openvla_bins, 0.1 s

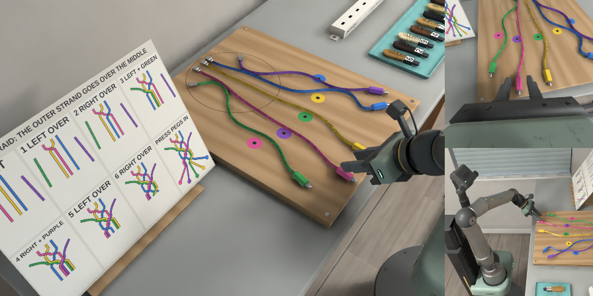R 261 25 905, -48 10 87, 72 -53 46, 34. Camera 751, 0 -66 -75

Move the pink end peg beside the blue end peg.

128 128 128 128 128 128 78
